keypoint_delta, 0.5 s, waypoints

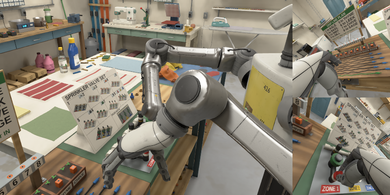R 3 651 797, 0 100 0, -69 0 72, 1, tips 17 38 134, 17 62 135, 7 49 67, -11 47 60. L -14 388 381, 0 100 0, 100 0 4, 104, tips 9 10 133, 25 -112 135, 7 -113 135, -11 -113 131. Base. Camera 1567, 0 46 89, 100 -1 0

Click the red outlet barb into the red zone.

R500497500502500496496500503t500499500i500501500m500500500r500499500 L500500500500501500500501500 B500500500
